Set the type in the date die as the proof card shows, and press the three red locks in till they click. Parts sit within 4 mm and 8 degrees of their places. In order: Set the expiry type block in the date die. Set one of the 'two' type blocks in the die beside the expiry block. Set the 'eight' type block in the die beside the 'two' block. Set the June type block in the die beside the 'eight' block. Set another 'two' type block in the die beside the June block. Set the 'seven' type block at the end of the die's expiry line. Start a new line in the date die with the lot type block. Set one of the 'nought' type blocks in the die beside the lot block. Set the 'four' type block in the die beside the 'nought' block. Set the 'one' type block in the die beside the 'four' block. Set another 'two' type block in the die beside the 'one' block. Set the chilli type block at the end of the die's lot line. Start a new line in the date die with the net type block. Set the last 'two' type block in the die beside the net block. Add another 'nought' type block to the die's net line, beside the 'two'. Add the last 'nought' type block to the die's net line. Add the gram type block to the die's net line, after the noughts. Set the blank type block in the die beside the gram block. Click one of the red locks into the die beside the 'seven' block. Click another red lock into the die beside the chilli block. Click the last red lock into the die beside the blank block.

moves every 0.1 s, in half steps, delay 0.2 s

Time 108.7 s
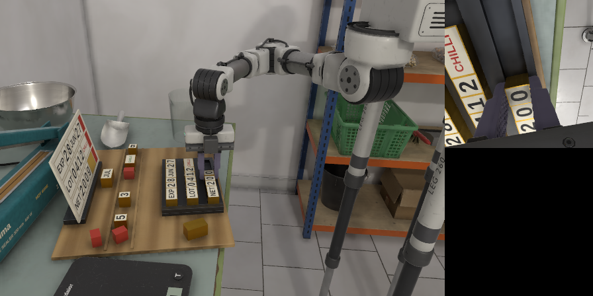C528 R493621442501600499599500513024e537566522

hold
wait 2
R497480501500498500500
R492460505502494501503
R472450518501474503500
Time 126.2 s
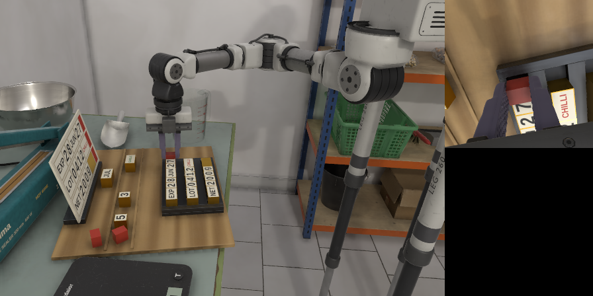C528 R468620460501600499599499514024e535564521

R500518500
R501522498
R501526498
R501530498
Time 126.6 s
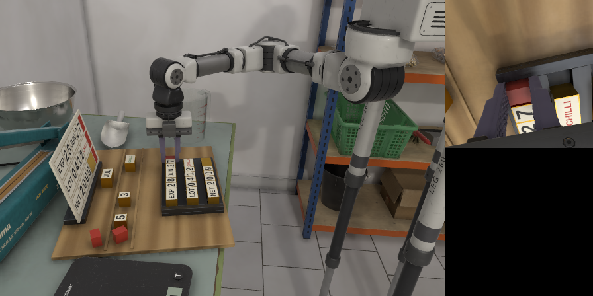C528 R468621461500600499599500514024e536565521

hold
R501530498498500499500
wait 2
R501518498
R501508498
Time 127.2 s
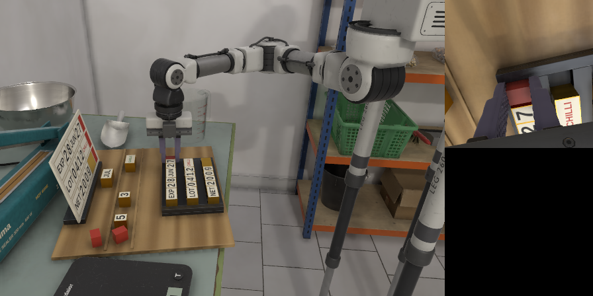C528 R468621461500600499599501514024e536566521

R501502498
R501496498
hold
hold
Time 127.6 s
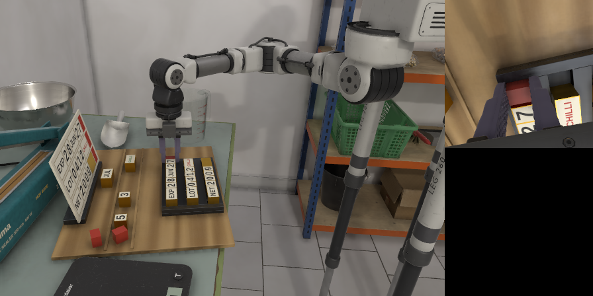C528 R468621461500600500599500514024e536566521

R501496498498500499511
hold
hold
hold
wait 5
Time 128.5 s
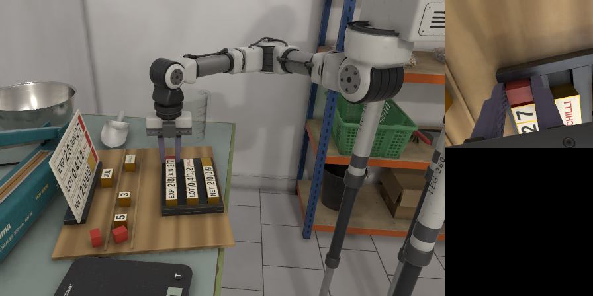C528 R468621460500600499599500514035e536565521

hold
hold
R500480500
R499464494500498500503e492476497
R493462472500492500500e475476487
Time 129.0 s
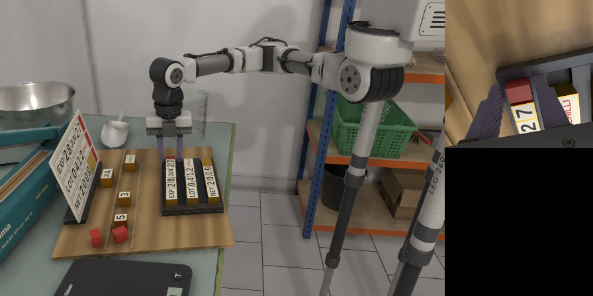C528 R468621460500600499599500514035e536565521

R487476445500486500500e458480476
R480490415500480500500
R475498395502478501500
R473500384500476500500
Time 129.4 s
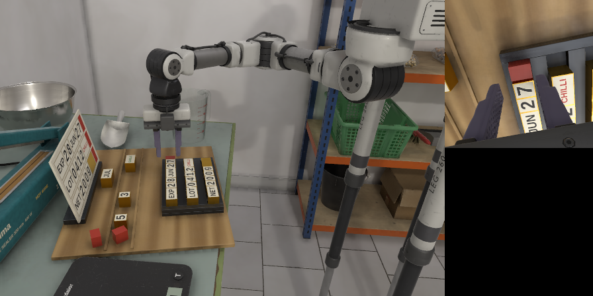C528 R466614453500600499598500520038e528561517

R474500383500476500500e418498423
R474500383500476500500e423494419
R474502383501476503500e429494416
R473502384499476502500e434498410
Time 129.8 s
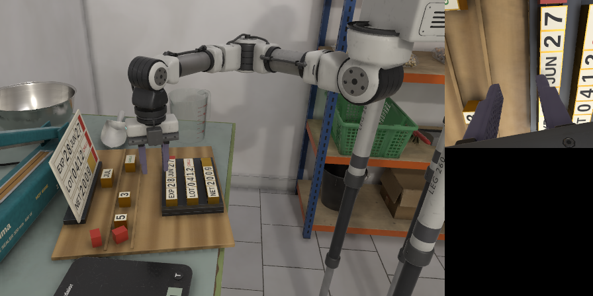C528 R461614430501600500593499536038e511560502

R473500384500476500500e438496403
R473504387500476500500e445496403
R475506393499476502500
R480508417499480502500
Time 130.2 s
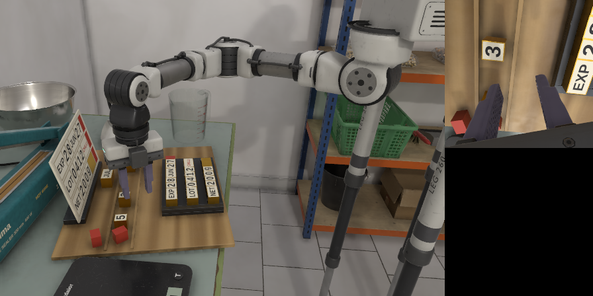C528 R455614407501600500586499551038e499560483

R485506444499486502500
R493504472
hold
R500500500500500500500
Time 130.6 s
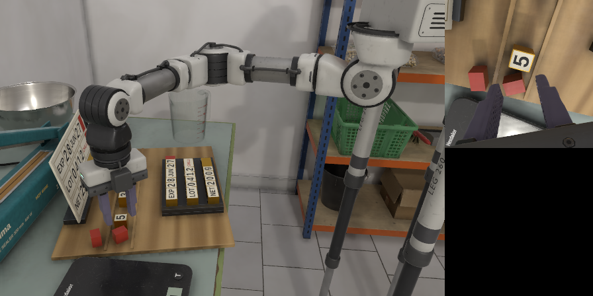C528 R451616391500600500579500561038e494560471

hold
hold
R500516500
R500532500500498500500
R500538500
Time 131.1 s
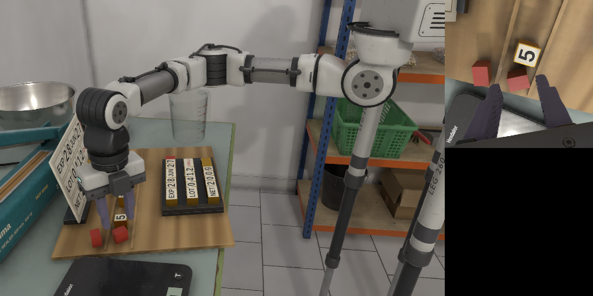C528 R451616391500600500579500562038e494561471

R501532498500500500476e502508501
R500520500e499504497
R500510500
hold
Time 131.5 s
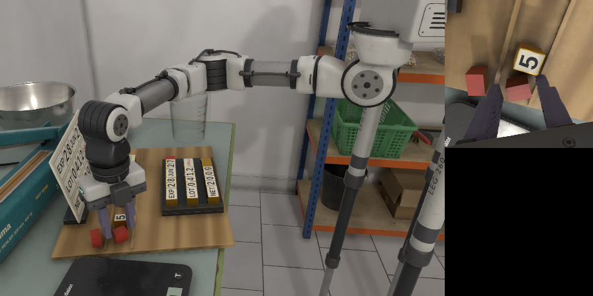C528 R451622391500600500578500562037e494563471

R500504500
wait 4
R501484503
R503462507
R510444530500508500500
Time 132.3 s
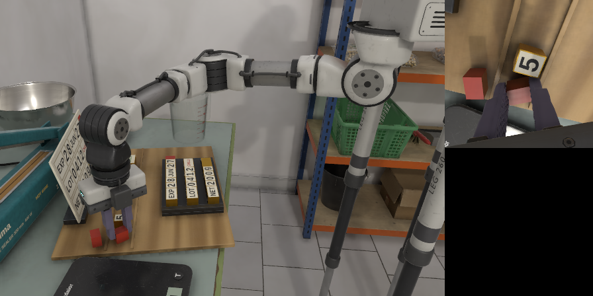C528 R451623391500600500579500562024e494564471

R522444556500514500500e519472554
R532462588500520500500e537480589
R542484608500522500500e550492601
R546498620501524498500e564504610
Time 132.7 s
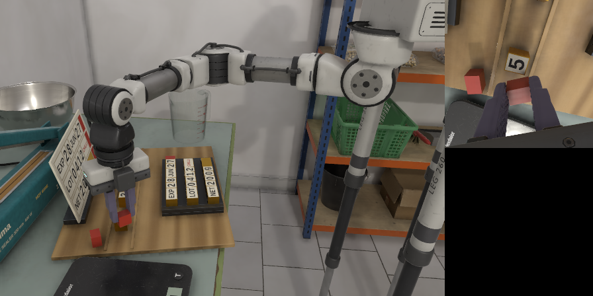C528 R454613398500600500582500557024e498559481

R548498621501524498500e571502605
R548502621501524498500e579506600
R548500621501524498500e587502596
R548500621501524498500e592504587
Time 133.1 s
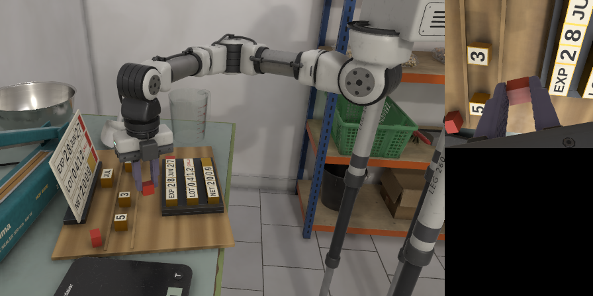C528 R463612422499600500590501543024e512559502

R546500620500524500500e601502584
R545502617500524500500
R543506609500524500500
R533506584501520498500
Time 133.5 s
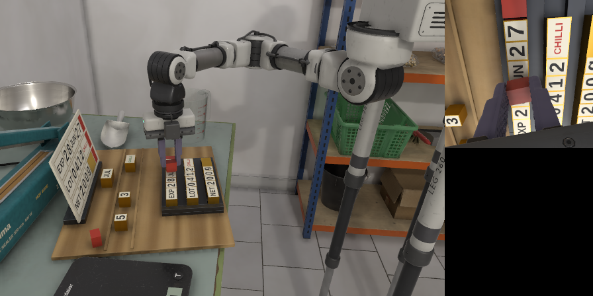C528 R473612446499600500596501527024e532560519

R522506556501514498500
R511504528
R503502511500502500500
hold
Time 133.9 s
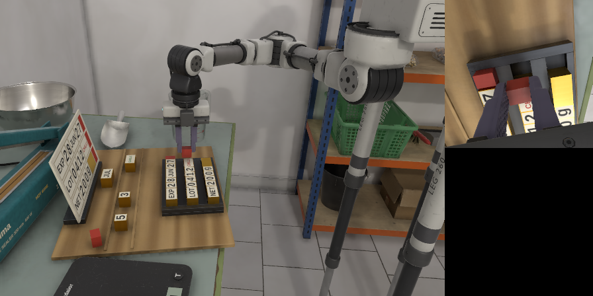C528 R479613462500600500599500515024e544562525

hold
hold
R500514500
R500528500498502499500
R500534500e504514500
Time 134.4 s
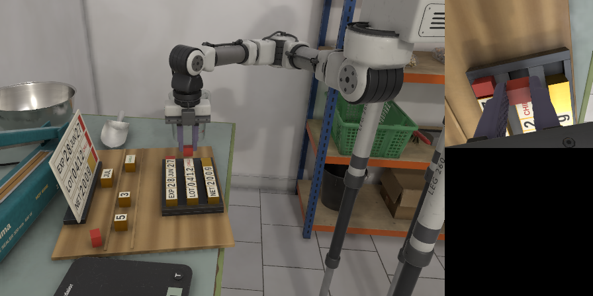C528 R479613462500600500599500515024e544562526

R500530500e503510499
R501524498e501510498
R501520498e499512497
R500518500e502506501
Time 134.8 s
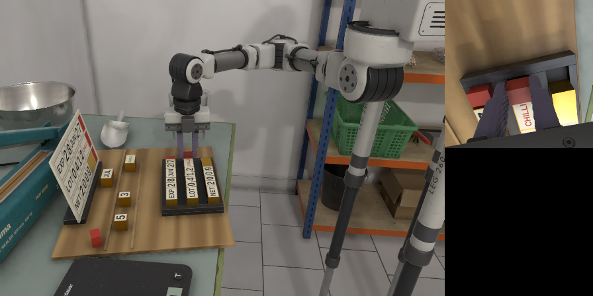C528 R479620462500600499599500514024e545565525

R500520500
R500524500
R501526498
R501528498
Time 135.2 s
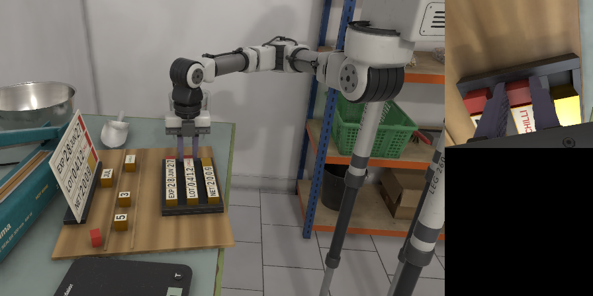C528 R479621463500600500599500514024e544565525

hold
hold
R501516498
R501508498
R501500498
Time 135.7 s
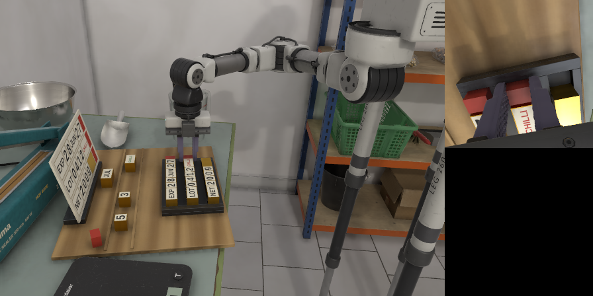C528 R479621463500600499599500514024e545566525

R501496498
hold
hold
R501496498498500499511
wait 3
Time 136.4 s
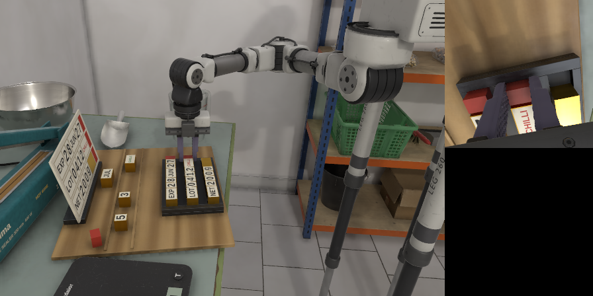C528 R479621462500600500599500514024e545566525

hold
hold
R499500502
hold
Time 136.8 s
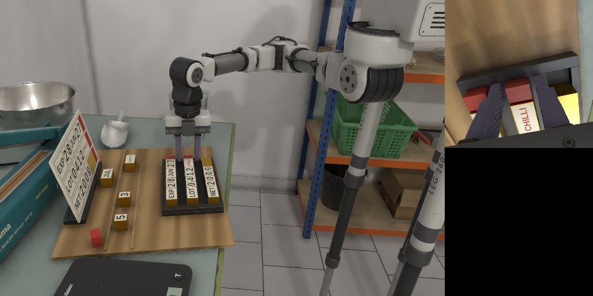C528 R479621462500600499599500514035e545565525

hold
hold
R500482500
R497464493500504500503
R488462474500516500500
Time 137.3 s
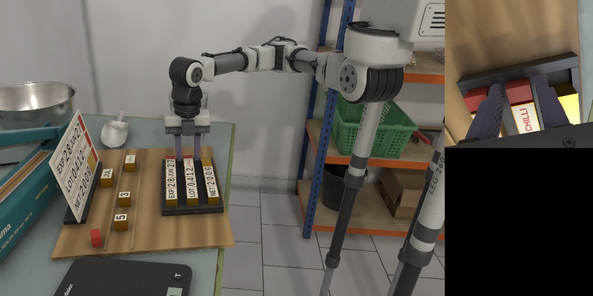C528 R479620462501600499599500514035e545565525

R475476449500530500500
R460490424501542498500e420492458
R450498406501548498500e405490444
R447500395501550498500
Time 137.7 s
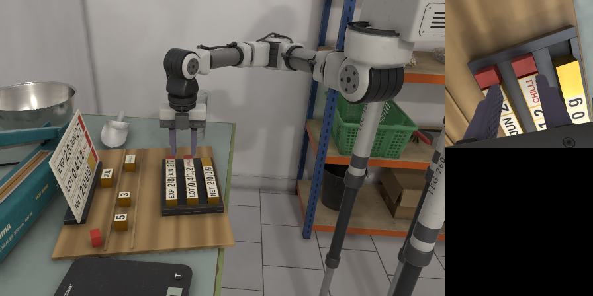C528 R474614453500600499600500496038e535563521

R446502394500550500500
R446500394500550500500
R446502394500550500500e417496414
R446500394500550500500
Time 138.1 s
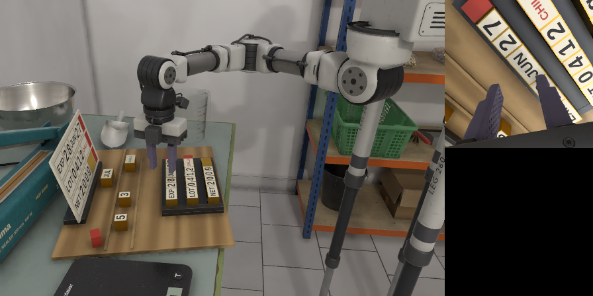C528 R464614432501600499592499462038e516562506

R446500394502550501500
R447502395500550500500
R446502394500550500500e444496397
R446504396500550500500e453494398
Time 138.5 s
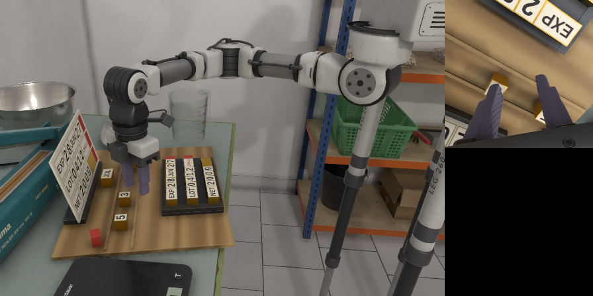C528 R453614410501600500574500433038e501562487

R449506403502548501500e460492398
R462510425502540501500
R472508450501530503500
R486504477499518502500
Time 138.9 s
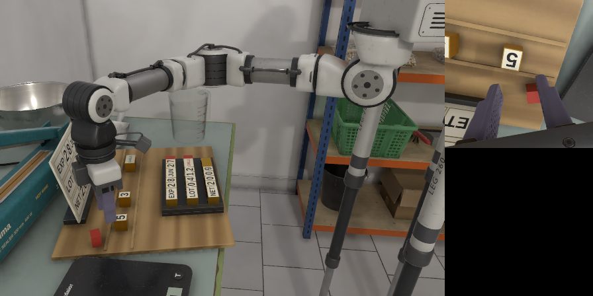C528 R443615391501600500549500413038e493560467

hold
hold
hold
hold
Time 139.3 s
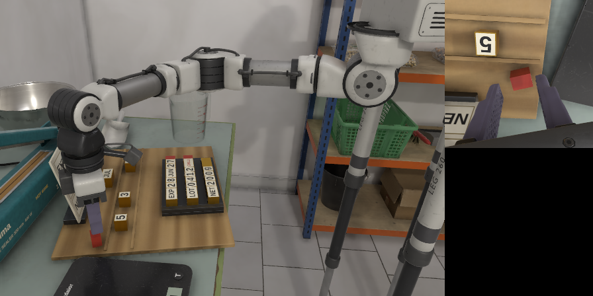C528 R441615388500600500541500409038e492561464

R499518497500498500500
R501534494
R501540494
R501532498500500500476
R500520500
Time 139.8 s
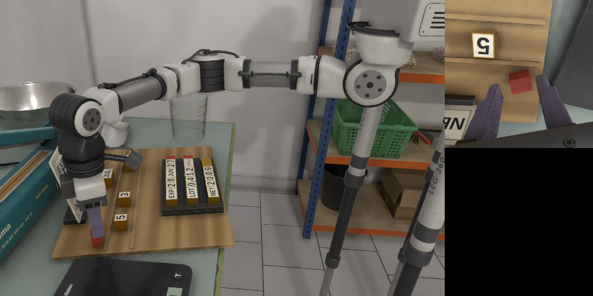C528 R442620388500600500542500409038e492564463

R499510502
hold
R500502500
hold
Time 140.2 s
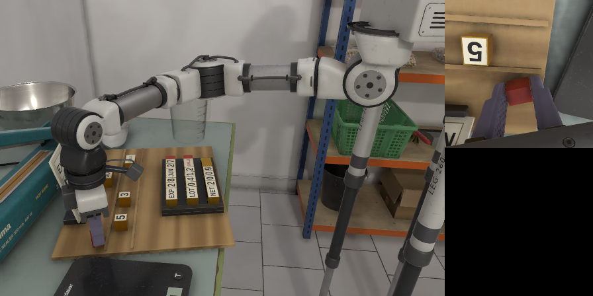C528 R442623387500600500542500409024e492565463

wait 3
R501482503500498500500
R503462507500496500500
R516444527500484500500e507466535
R534444552500470500500
R550460583500458500500
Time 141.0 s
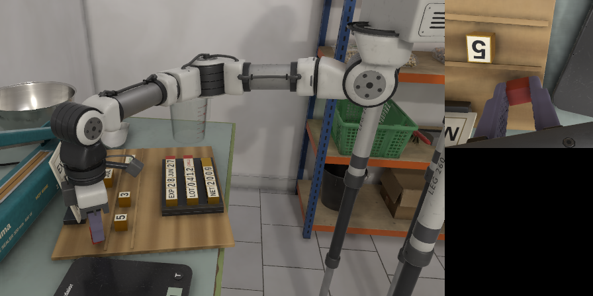C528 R442618388500600500544500410024e493562465

R563482600500452500500
R569498609500450500500e555502616
R573500611500450500500
R573500611501450498500
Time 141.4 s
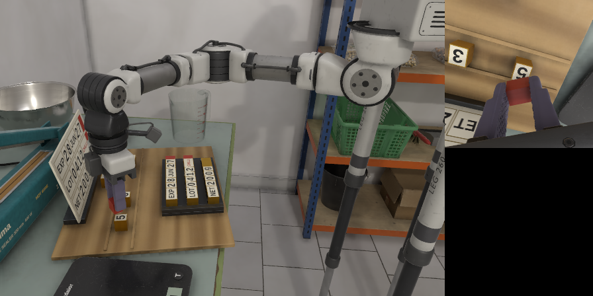C528 R452612405499600500568501427024e501560486

R571500610501450498500
R570500611500450500500e588504597
R572500612500450500500e598498593
R572500612500450500500e606500587
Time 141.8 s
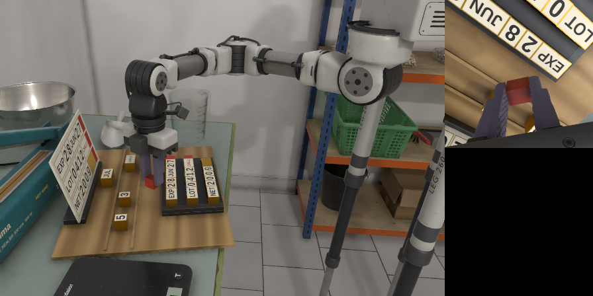C528 R467612427499600500589501454024e516562507

R571500610501448498500e612502578
R569502609501448498500e618504571
R565504601500452500500e619502559
R550506578500460500500
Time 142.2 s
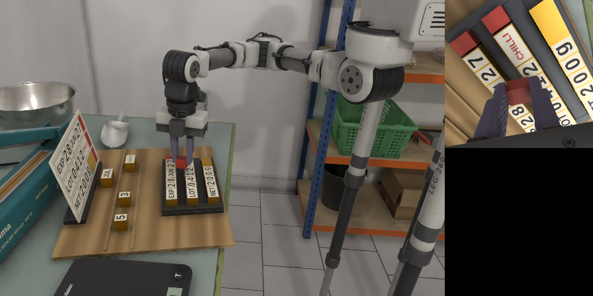C528 R481612449500600500599500488024e539562523

R533506553500470500500
R516506527501484498500
hold
hold
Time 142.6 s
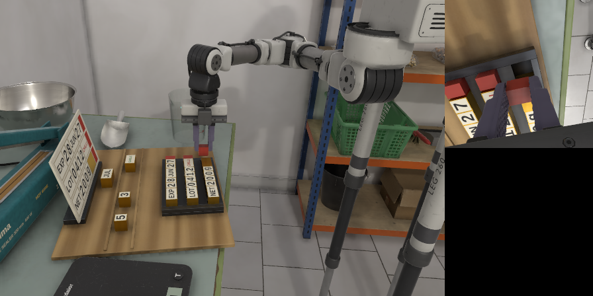C528 R490613464500600500599500513024e554563529

hold
R500516500
R498530499
R498536499
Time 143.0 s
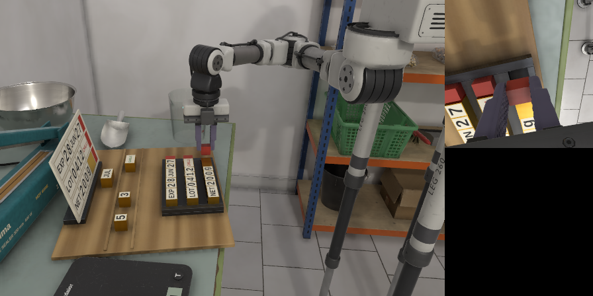C528 R491613464500600500599500514024e553563529

R498532499
R501526498
R500520500
R500518500
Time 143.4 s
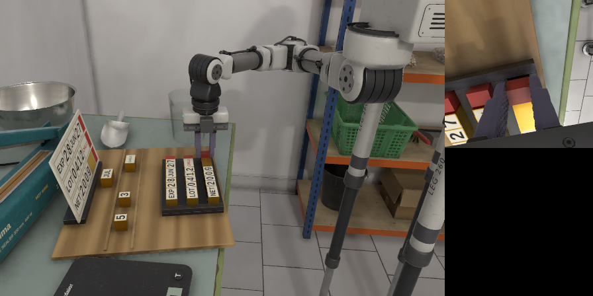C528 R490620464501600500599499514024e554567529

R500520500
R500524500
R501526498
hold
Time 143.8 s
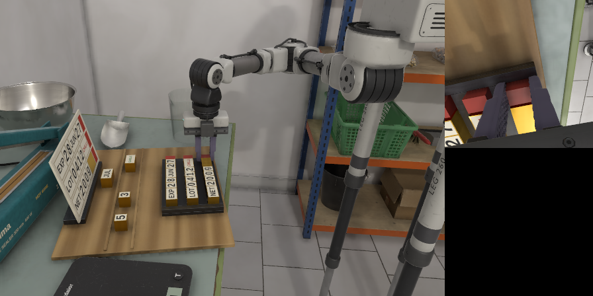C528 R490622464500600500599500514024e554567529

hold
R501516498
R501508498
R500502500
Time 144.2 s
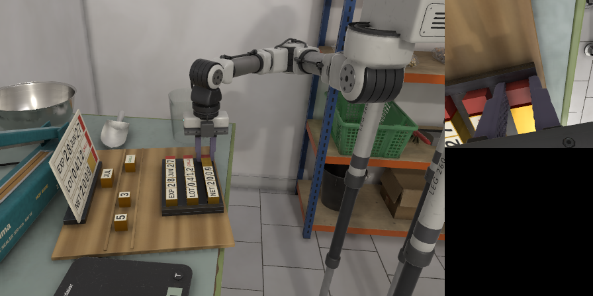C528 R490622464500600500599500514024e554567529

R500496500
hold
hold
R501496498500500500511
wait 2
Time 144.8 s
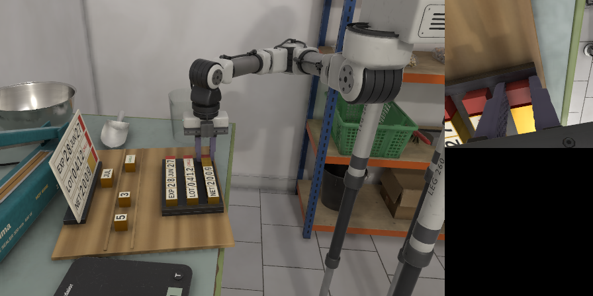C528 R490622464500600501599500514024e554567529

hold
R500496500
hold
hold
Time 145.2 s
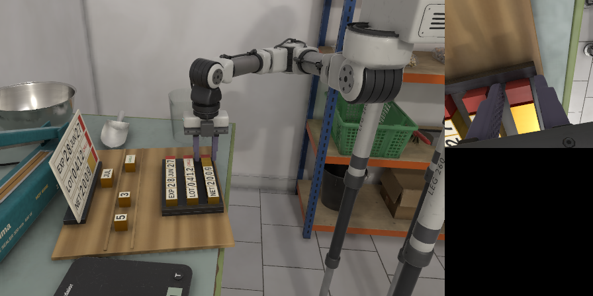C528 R491621464500600501599500514035e554567529

hold
R502480501e500486500
R503460502500500500525e502472504
R511438502
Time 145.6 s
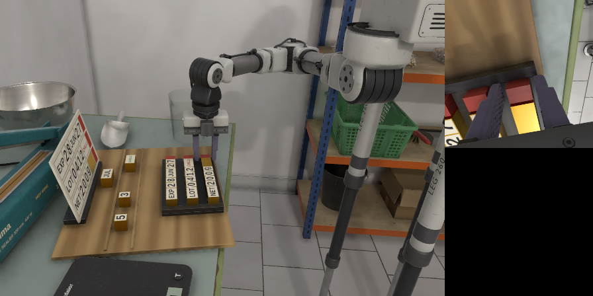C528 R491620464500600501599500514035e554566529

R521430504
R532422506
R542422507e531456510
R545424507
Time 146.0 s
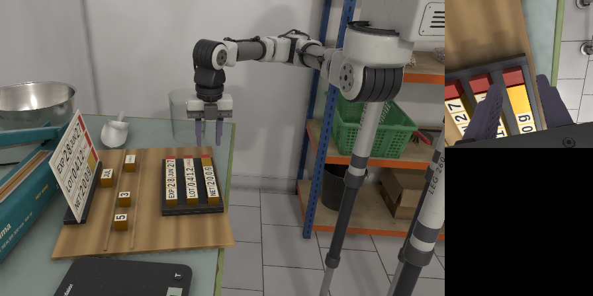C528 R494606465500600500599500514053e556559530

R542432507e544426508
R533456504e535442505
R521478504e522470502
R512496500e509498501
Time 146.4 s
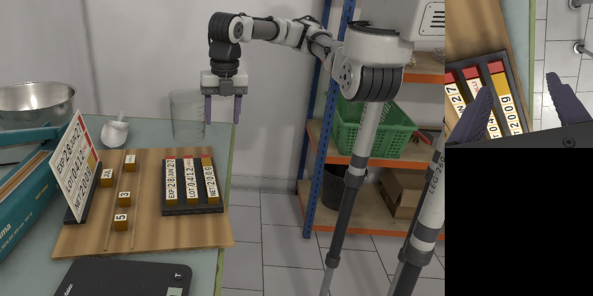C528 R502593466499600501599500514060e564547531

hold
R500500500
hold
hold
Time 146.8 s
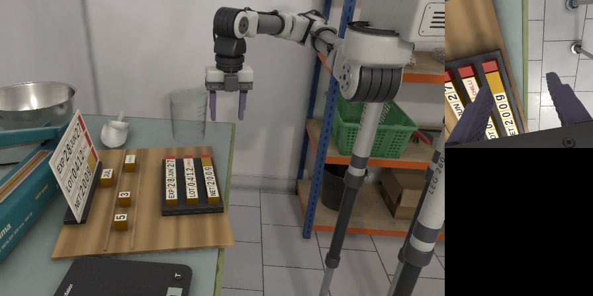C528 R504592466500600500599500514060e565547532

hold
hold
hold
hold
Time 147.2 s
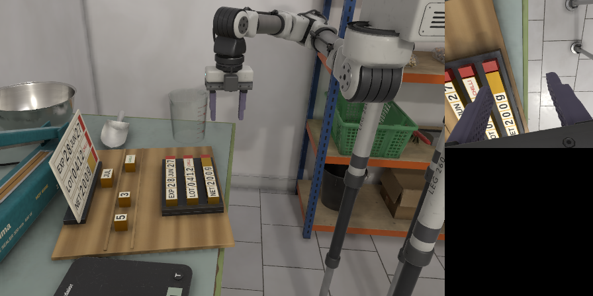C528 R504592466500600500599500514060e565547532

hold
hold
hold
hold
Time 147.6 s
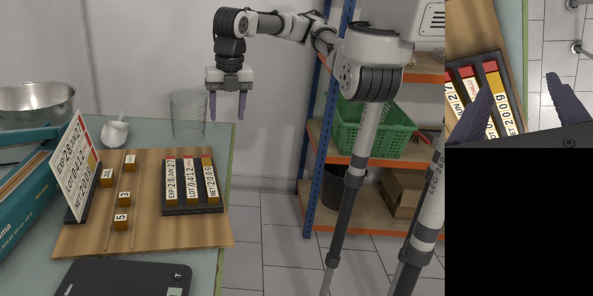C528 R504592466500600500599500514060e565547532

done
